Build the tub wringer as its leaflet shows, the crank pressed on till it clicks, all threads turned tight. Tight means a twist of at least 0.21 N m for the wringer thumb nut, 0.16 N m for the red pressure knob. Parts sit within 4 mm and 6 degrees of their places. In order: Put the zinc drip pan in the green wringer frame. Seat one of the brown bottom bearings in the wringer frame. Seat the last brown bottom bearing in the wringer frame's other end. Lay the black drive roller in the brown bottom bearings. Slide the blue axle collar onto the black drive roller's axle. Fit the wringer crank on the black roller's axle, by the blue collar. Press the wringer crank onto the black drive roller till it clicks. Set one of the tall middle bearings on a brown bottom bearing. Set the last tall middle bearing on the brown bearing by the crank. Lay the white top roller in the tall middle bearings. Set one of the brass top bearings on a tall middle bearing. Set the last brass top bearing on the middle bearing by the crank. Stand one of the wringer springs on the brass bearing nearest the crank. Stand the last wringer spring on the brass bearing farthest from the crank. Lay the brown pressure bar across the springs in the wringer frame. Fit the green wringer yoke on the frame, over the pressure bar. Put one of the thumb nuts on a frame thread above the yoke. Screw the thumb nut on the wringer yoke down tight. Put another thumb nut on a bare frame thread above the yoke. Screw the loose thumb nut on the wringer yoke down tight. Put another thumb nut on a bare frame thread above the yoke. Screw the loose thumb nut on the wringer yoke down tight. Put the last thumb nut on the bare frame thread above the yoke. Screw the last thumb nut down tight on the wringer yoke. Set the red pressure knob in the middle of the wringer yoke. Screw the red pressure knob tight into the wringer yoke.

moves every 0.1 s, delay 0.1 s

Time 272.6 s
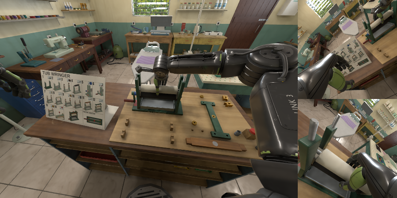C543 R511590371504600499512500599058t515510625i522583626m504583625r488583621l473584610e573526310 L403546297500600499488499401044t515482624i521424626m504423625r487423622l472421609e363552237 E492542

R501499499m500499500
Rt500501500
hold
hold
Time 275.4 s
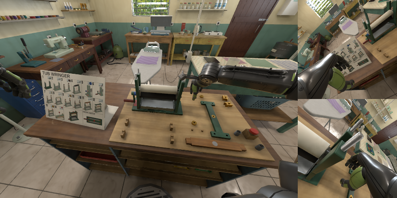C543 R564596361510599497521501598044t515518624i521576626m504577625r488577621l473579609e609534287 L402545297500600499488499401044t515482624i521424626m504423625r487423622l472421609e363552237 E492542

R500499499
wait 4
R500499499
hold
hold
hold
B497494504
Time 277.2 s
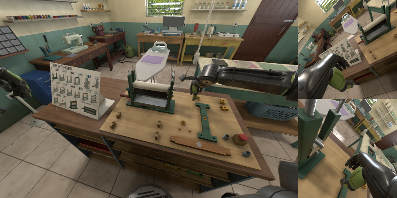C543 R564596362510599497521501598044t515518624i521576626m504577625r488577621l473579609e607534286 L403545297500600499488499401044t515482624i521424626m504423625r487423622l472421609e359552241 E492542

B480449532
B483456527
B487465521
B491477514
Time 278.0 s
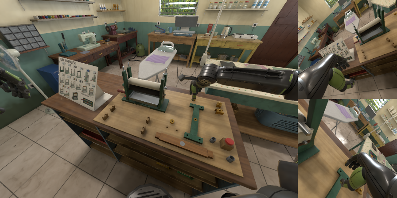C543 R563596362510599497521501598044t515518624i521576626m504577625r488577621l473579609e609534288 L402546297500600499488499401044t515482624i521424626m504423625r487423622l472421609e362552237 E492542

hold
hold
hold
hold
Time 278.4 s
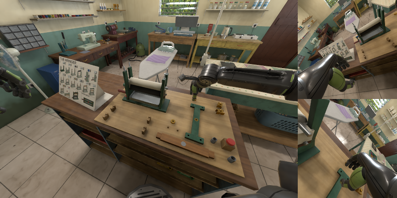C543 R563596362510599497521501598044t515518624i521576626m504577625r488577621l473579609e609534287 L403545297500600499488499401044t515482624i521424626m504423625r487423622l472421609e362552237 E492542

R499499499
hold
R500499499 E499500
E485500
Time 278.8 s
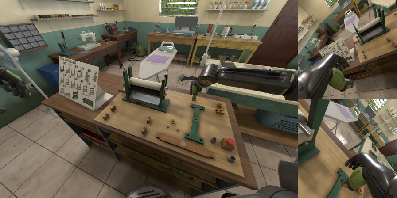C543 R563596362510599497521501598044t515518624i521576626m504577625r488577621l473579609e610534287 L402546297500600499488499401044t515482624i521424626m504423625r487423622l472421609e363552237 E492542

E459500
E430500
E412500
E417500
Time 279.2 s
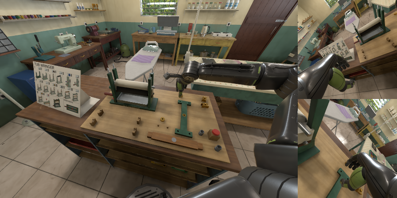C543 R537596372511599499502501600044t515518624i521576626m504577625r488577621l473579609e596534307 L391545279500600499506499400044t515482624i521424626m504423625r487423622l472421609e363552213 E481542

E443500
hold
hold
hold
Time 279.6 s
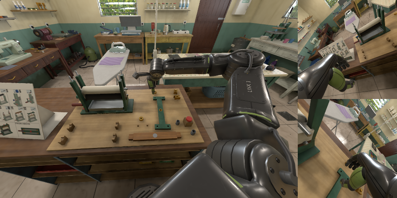C543 R501596378511599502478501598044t515518624i521576626m504577625r488577621l473579609e574534329 L382546252500600499530499405044t515482624i521424626m504423625r487423622l472421609e370552181 E467542

hold
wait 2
R511502502
R522506506500501499500
R534511510500502499500
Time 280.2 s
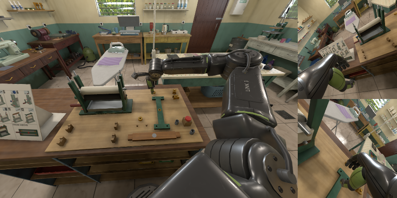C543 R502596378511599502477501597044t515518624i521576626m504577625r488577621l473579609e575535329 L381546251501600499531499405044t515482624i521424626m504423625r487423622l472421609e371552180 E467542

R542513512501502499500
R547515513501502498500
R548515514500502498500
R548515514500503498500
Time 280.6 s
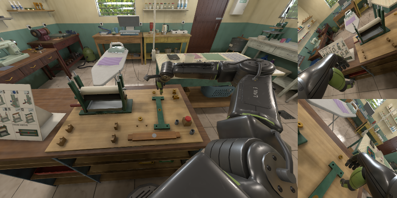C543 R518602383513599502480501598044t515518624i521576626m504577625r488577621l473579609e585541324 L381545251500600499531499405044t515482624i521424626m504423625r487423622l472421609e370552180 E467542

R547514513501502498500
R547514514501502498500
R544514513501502498500
R536511510501502498500
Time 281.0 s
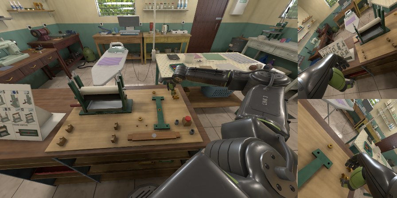C543 R539609389516599502483501599044t515518624i521576626m504577625r488577621l473579609e595548317 L381545251500600499531499405044t515482624i521424626m504423625r487423622l472421609e370552180 E467542

R526507507
R514503503
R505500500
hold
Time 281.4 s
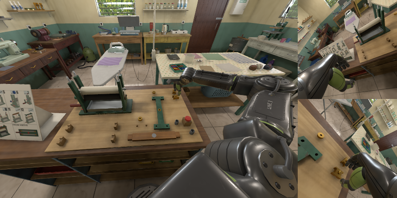C543 R550613393517598502485501599044t515518624i521576626m504577625r488577621l473579609e598551313 L381545251500600499531499405044t515482624i521424626m504423625r487423622l472421609e370552180 E467542

hold
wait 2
R499499499
hold
hold
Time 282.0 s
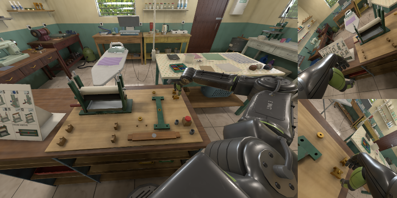C543 R550613393518598502485501599044t515518624i521576626m504577625r488577621l473579609e598551313 L381545251500600499531499405044t515482624i521424626m504423625r487423622l472421609e370552180 E467542

hold
R500505496
R500512494500501500500
R501516495
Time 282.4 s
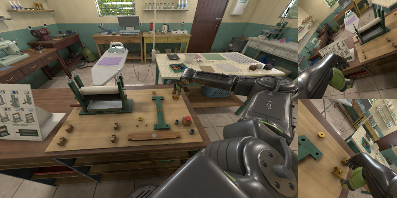C543 R550615392518598502485501599044t515518624i521576626m504577625r488577621l473579609e598551313 L381545251500600499531499405044t515482624i521424626m504423625r487423622l472421609e370552180 E467542

R500516497
R500515498
R500513498
R500508499
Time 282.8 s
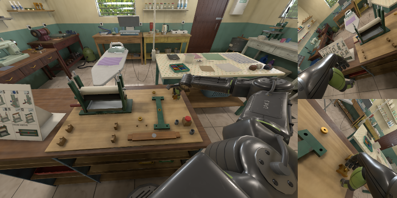C543 R550622391518598502486501599044t515518624i521576626m504577625r488577621l473579609e598551314 L381545251500600499531499405044t515482624i521424626m504423625r487423622l472421609e370552180 E467542

R500502499
hold
Rt500506500i500492499m500495500r500494500l500493500
Rt500512500i500487499m500489500r500488500l500487500
Ri500494499m500489500r500488500
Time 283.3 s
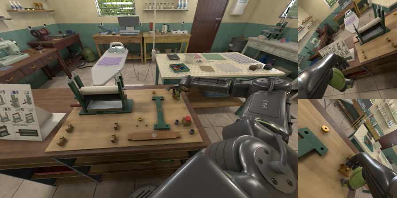C543 R550623391518598502486501599041t515519624i521574626m504576625r488576622l473577609e597552314 L381545251500600499531499405044t515482624i521424626m504423625r487423622l472421609e370552180 E467542

Rt500501500i500499500m500502500r500496500l500497500
Rt501509497i500496498m500503499
Rt502523491i499488496m500498498
Rt504535485i499479494m500488497r500496500l500496500
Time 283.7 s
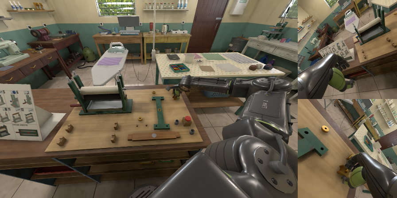C543 R550623391518598502486501599027t516527624i521567625m504571625r488567622l473568609e597552314 L381545251500600499531499405044t515482624i521424626m504423625r487423622l472421609e370552180 E467542

Rt504531487i499479493
Rt504529488i499478493
Ri499477492
Rt503528489i499478493m501491497
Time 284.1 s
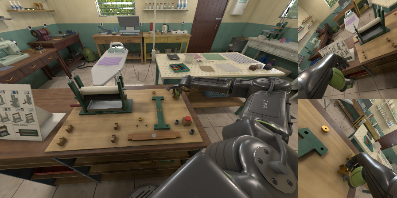C543 R550623391518598502486501599021t515531623i521567625m504569625r488563622l473565609e597552314 L381545251500600499531499405044t515482624i521424626m504423625r487423622l472421609e370552180 E467542

Rt503526489i500480493m501492497
Rt503524491i500482494m501493498
Rt502522492i499483495
Rt502521493i499484495m500494498
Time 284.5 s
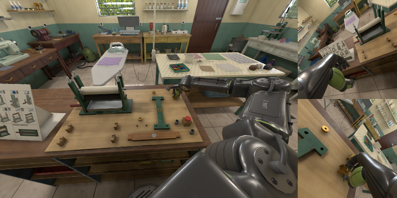C543 R550623391518598502486501599022t515531623i522567625m504568625r488563622l473565609e597552314 L381545251500600499531499405044t515482624i521424626m504423625r487423622l472421609e370552180 E467542

Rt502520493
Rt502519493i500485495
Rt502519494
Rt502518494i499485496
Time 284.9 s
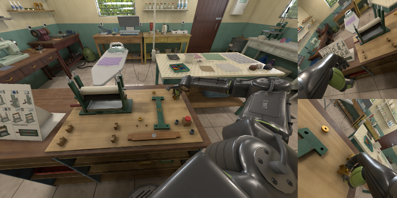C543 R550623391518598502486501599022t515530623i522567625m504568625r488563622l473565609e597552314 L381545251500600499531499405044t515482624i521424626m504423625r487423622l472421609e370552180 E467542

hold
Rt502520493
hold
hold
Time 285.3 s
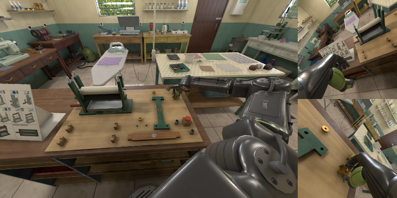C543 R550623391518598502486501599022t515530623i521566625m504568625r488563622l473565609e597552314 L381545251500600499531499405044t515482624i521424626m504423625r487423622l472421609e370552180 E467542

hold
hold
Rt502519493
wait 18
Rt503519494i499485495
hold
E505500
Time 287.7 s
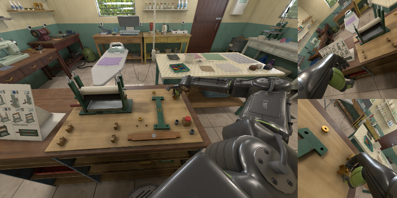C543 R550623391518598502486501599022t515530623i521566625m504568625r488563622l473565609e597552314 L381545251500600499531499405044t515482624i521424626m504423625r487423622l472421609e370552180 E467542

E525500
E552500
E572500
E573500
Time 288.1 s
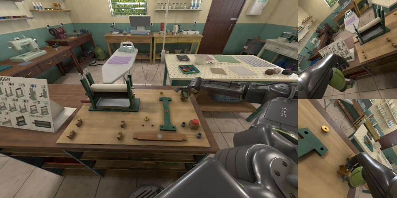C543 R571623383518598500498501600022t516529624i521566625m504567624r488563622l473565609e607552301 L385545266500600499518499402044t515482624i521424626m504423625r487423622l472421609e365552197 E474542

E552500
hold
hold
hold
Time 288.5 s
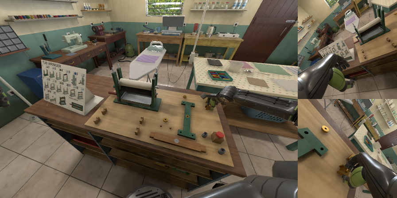C543 R603623363517598496520501598022t516529624i521566625m504567624r488563622l473565609e621552275 L396545289500600499497499400044t515482624i521424626m504423625r487423622l472421609e362552226 E487542

hold
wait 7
R499489499500499500500
R496478499500498500500
R484468501500493500500
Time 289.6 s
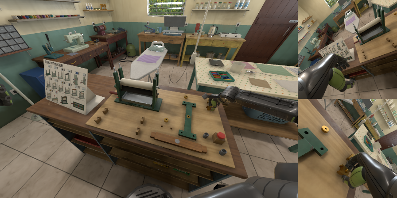C543 R603622362517598496520501598022t516529624i521566625m504567624r488563622l473565609e621552273 L397545289500600499496499400044t515482624i521424626m504423625r487423622l472421609e362552226 E487542

R472465502500487500500
R463462504500483500500
R461462504500482500500
R460462504500482500500
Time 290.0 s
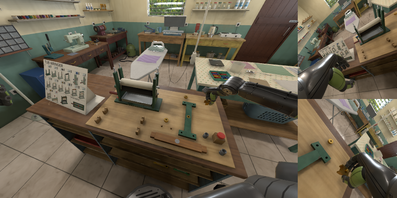C543 R593608364518598499504501600022t516529624i521566625m504567624r488563622l473565609e621550274 L397545289500600499496499400044t515482624i521424626m504423625r487423622l472421609e362552226 E487542

R460462504500482501500
R460463504500482501500
R461463504501481501500
R460462504501481500500
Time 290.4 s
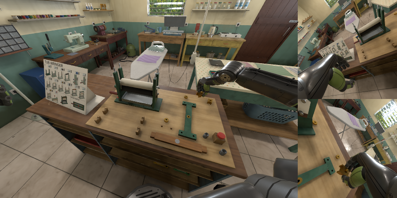C543 R576593366517599503477501597022t516529624i521566625m504567624r488563622l473565609e618546279 L397545289500600499496499400044t515482624i521424626m504423625r487423622l472421609e362552226 E487542

R461462504500482500500e487481517
R461462504500482501500e484480519
R461463504501482501500e483481518
R461463503501482501500
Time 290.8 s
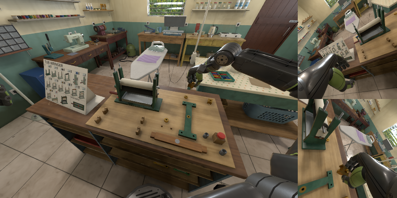C543 R559577369515599508451500587022t516529624i521566625m504567624r488563622l473565609e613538287 L397545289500600499496499400044t515482624i521424626m504423625r487423622l472421609e362552226 E487542

R461463503500482500500
R460464504500482500500
R458466505501481501500
R456473505501481501500
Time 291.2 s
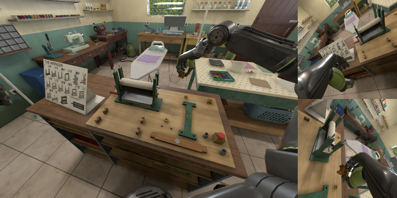C543 R542562371512599512429500570022t516529624i521566625m504567624r488563622l473565609e603530295 L397545289500600499496499400044t515482624i521424626m504423625r487423622l472421609e362552226 E487542

R453480505500481500500e466487523
R450489505500481500500t501519494m500495498e464490522
R451496505501482501500e464496522
R461506504501486501500e473504517
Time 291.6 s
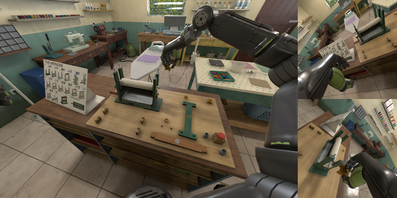C543 R521553374507599515412499547022t516529624i521566625m504567624r488563622l473565609e589525305 L397545289500600499496499400044t515482624i521424626m504423625r487423622l472421609e362552226 E487542

R474511502500491501500e482506512
R488516501500496501500t502522493i499483495m500493498r500498500l500498500e493508507
R498517499e501508503
R502511498
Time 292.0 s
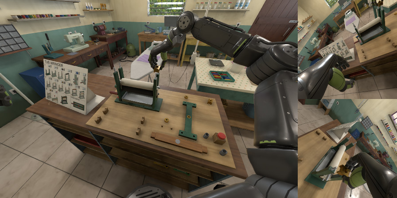C543 R508558376504599516406499533022t515529624i521566625m504567624r488562622l473564609e581527311 L397546289500600499496499400044t515482624i521424626m504423625r487423622l472421609e363552226 E487542

R502504499500500500500
Rt501520494i500485495
Rt501519494
Rt501518495i500486496m501494498
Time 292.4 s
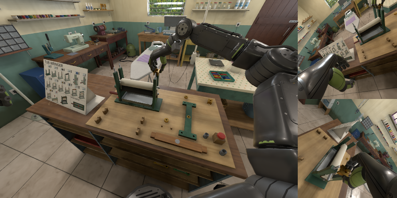C543 R508562376504599516406499533022t515529624i521565625m504567624r488561622l473563609e582529311 L397546289500600499496499400044t515482624i521424626m504423625r487423622l472421609e362552226 E487542

Rm501495498
R503498498i499487496
Rt502518495
Rt502517495i499488496
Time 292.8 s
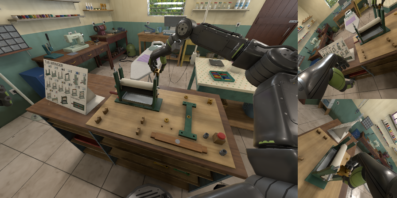C543 R508562376504599516406499533022t515528624i521565625m504567624r488561622l473563609e582529311 L397546289500600499496499400044t515482624i521424626m504423625r487423622l472421609e362552226 E487542

Ri500488496
Rt502516496m500496499
hold
R501501500499501500500
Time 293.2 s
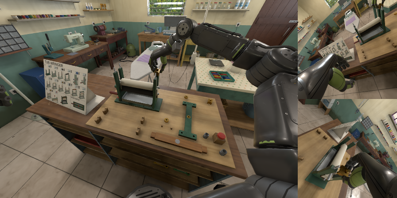C543 R509562376504599516406498533022t515528624i521565625m504566624r488561622l473563609e582529311 L397546289500600499496499400044t515482624i521424626m504423625r487423622l472421609e362552226 E487542

R499506500496502499500
R499510500495502498500
R499511500
R500508499i499489497
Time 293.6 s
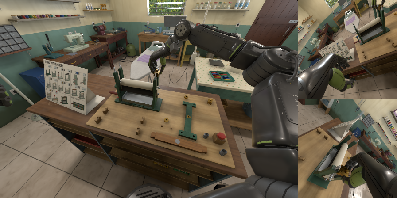C543 R508564376506599511406501535023t515528624i521565625m504567625r488561622l473563609e580529312 L397546289500600499496499400044t515482624i521424626m504423625r487423622l472421609e362552226 E487542

R501503498t502516496
Ri499490497
Rt502515496
hold
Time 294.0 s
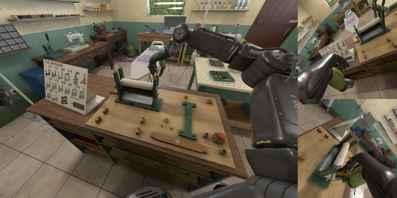C543 R508567376506599511406502535023t515528624i521565626m504567625r488561622l473563609e581530312 L397546289500600499496499400044t515482624i521424626m504423625r487423622l472421609e362552226 E487542

hold
R501506499
R502514499
R502520499
